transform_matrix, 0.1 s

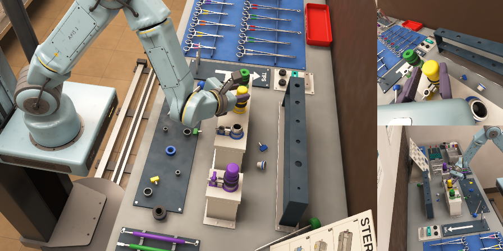R 616 94 186, 69 65 -32, 69 -72 3, 38. Base. Camera 597 -623 917, -12 62 -77, 98 19 0
matrix: 0.213 0.690 0.692 0.616 0.240 -0.723 0.648 0.094 0.947 0.028 -0.319 0.186; gripper: 0.038
base: 0.000 0.000 0.000

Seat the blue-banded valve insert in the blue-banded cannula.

matrix: 0.218 0.690 0.690 0.614 0.236 -0.723 0.649 0.091 0.947 0.022 -0.321 0.188
